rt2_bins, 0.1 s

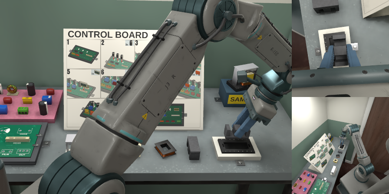R 570 -113 66, -21 36 -91, 85 53 1, 26. Camera -239 -298 672, 72 44 -54, 54 -84 3

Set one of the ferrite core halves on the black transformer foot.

0 127 127 126 126 129 130 255
